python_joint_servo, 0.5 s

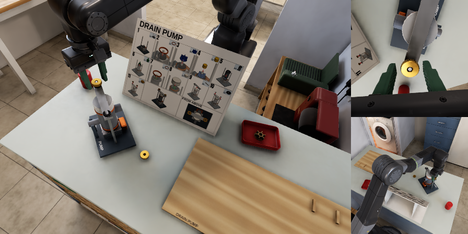R joints 16 51 51 0 78 90, 662 -241 200, 0 0 -100, 96 -27 0, 44. Torso joints 539. Base. Camera 962 153 646, -55 -22 -80, -48 88 9
arm.servo_j([0.280, 0.886, 0.898, 0.001, 1.357, 1.562])
arm.gripper.move(0.044)
torso.move(0.539)
base.move(0.000, 0.000, 0.000)

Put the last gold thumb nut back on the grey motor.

arm.servo_j([0.275, 0.869, 0.870, 0.001, 1.403, 1.546])
arm.gripper.move(0.042)
